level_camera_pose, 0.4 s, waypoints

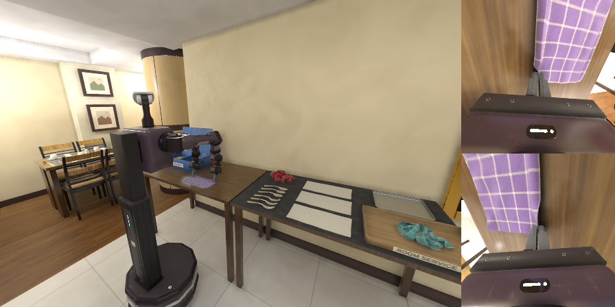R -158 638 1426, -18 96 -21, 53 28 80, 3. L -373 638 1570, -12 96 -25, -54 -27 -80, 2. Base. Camera 656, -1 26 96, 100 3 0
R460659607482596479553528580003 L407659642488596475446473420002 B500500500

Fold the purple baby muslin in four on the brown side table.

R460659607482596479553528580012 L407659642488596475447473420012
